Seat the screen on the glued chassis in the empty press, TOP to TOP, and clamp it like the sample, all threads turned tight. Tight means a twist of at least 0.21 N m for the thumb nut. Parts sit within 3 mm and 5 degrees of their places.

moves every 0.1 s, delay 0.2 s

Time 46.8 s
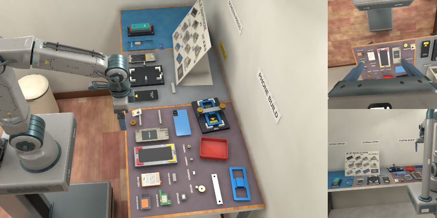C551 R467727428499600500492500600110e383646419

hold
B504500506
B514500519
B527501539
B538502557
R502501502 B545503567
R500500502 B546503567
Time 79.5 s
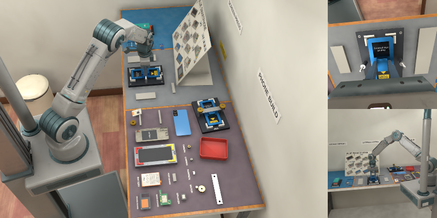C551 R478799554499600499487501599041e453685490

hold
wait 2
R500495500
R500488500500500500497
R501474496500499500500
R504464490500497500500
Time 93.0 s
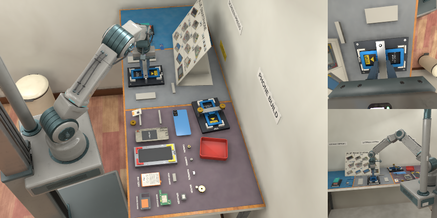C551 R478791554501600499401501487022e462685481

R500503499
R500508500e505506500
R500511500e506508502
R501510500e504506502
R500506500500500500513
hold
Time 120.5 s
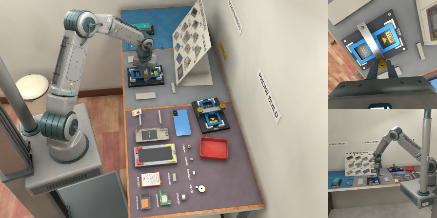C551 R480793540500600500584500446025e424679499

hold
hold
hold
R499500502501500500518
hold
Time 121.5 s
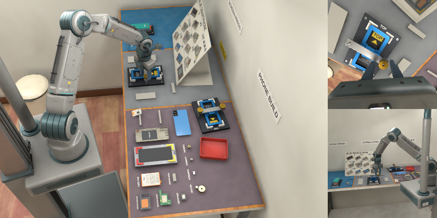C551 R479793540501600501578500437043e423679500

R501499499500437500500
R500500499500437500500
R500500499500437500500
R500500500500436499500
R500499500500436499500
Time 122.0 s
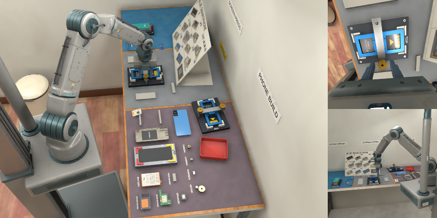C551 R480793540499600500592501540043e432676494

R500500500500437500500
R500500500500437500500
R500500499500437500500
R499500499500437500500
R500500500499437500500
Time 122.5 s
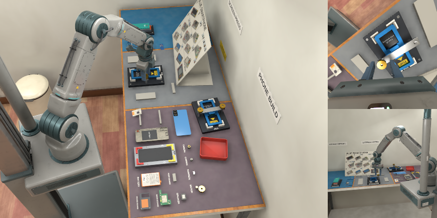C551 R479792540499600500504500600043e441675487

R500500500499436499500
R500500500500436499500
R499500499500437500500
R500500499499437500500
R500500500499437500500
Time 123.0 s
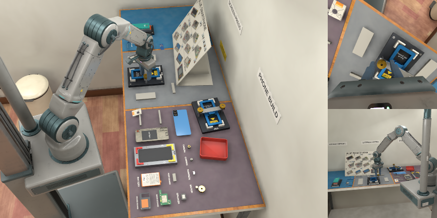C551 R479792540500600499412500548043e450675482

R500500500500437500500
R501500500500437500500
R501500499500436500500
R500500500500437500500
R500501500500437500500
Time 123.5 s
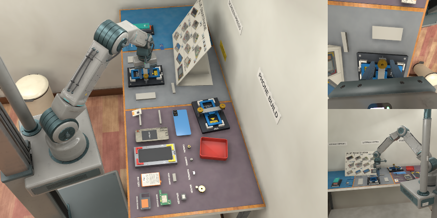C551 R479792541500600499413500451043e459677476

R500500500500437499500
R500500500500436499500
R500500500500436500500
R500501500499437500500
R500500500499437500500
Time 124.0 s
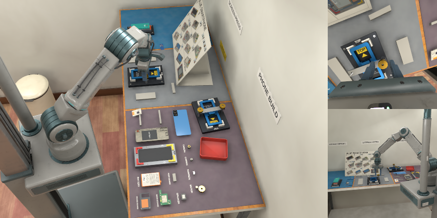C551 R479792541501600500506500400043e468682470

R499500500500449500500
R500500499500471500500
R500500500500489500477
R500500500
hold
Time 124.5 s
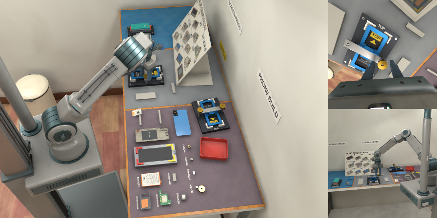C551 R479792541500600500570500428025e474686466

R499500501
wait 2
R499500501501517500490
R499500501501535500500
R499500501501550500500
R499500501501558500500
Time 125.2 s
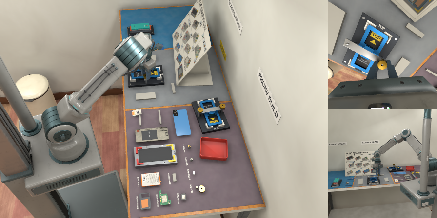C551 R479792541501600500558500419025e472685467

R499500501501562500500
R499500501501562500500
R499500501501562500500
R499500501501563500500
R499500501501563500500
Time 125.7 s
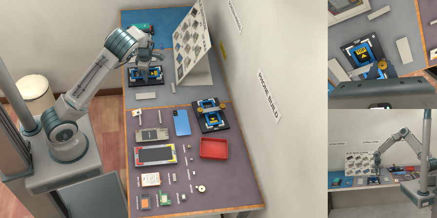C551 R479793540501600499462500408025e463679473

R499500501501562500500
R499500501501562500500
R499499502501563500500
R499499502501563500500
R499499502501562500500
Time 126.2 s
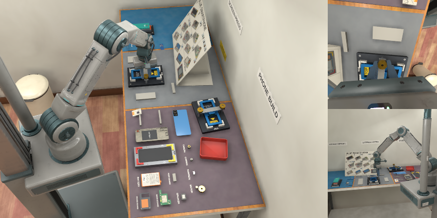C551 R479793540500600499400500492025e454676479

R500499501501562500500
R500499501501563500500
R500499501501563500500
R500499501501562500500
R500499501501562500500
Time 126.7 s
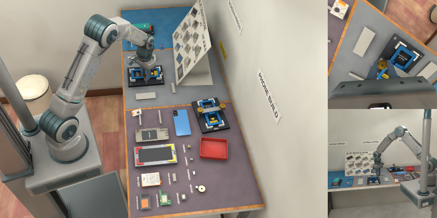C551 R479793540499600499457501590025e445675485

R500499501501562500500
R500499501501562500500
R500499501501562500500
R500499501501562500500
R500499501501562500500
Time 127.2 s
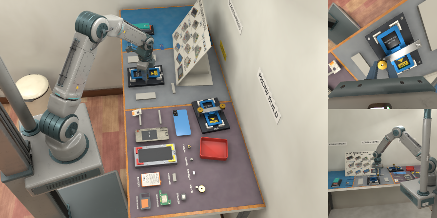C551 R480793540499600500560501580025e436675491

R500499501500562500500
R500499501500562500500
R500500501501562500500
R500500501501561500500
R499500501501555501500
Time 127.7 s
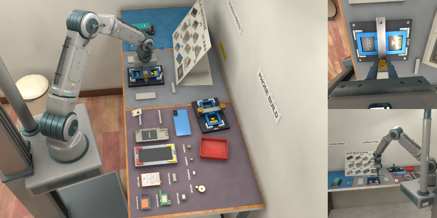C551 R480793540500600500599500484025e427678497

R499500501500545501500
R499499501500527501500e489506508
hold
R499499501501502500500
hold
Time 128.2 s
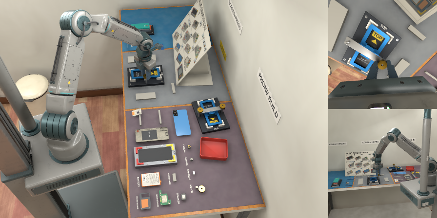C551 R480793540501600500569500428025e421681501

hold
R499499501500499500518
hold
hold
hold
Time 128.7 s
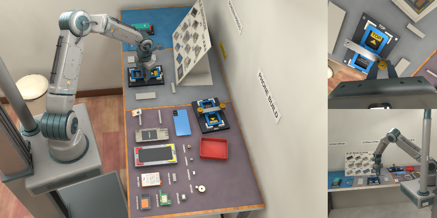C551 R480793540501600500569500427043e420681502

R501501499500496500500
R501501499500478500500
R501500499500459500500
R501499499500448500500
R500499500500446500500
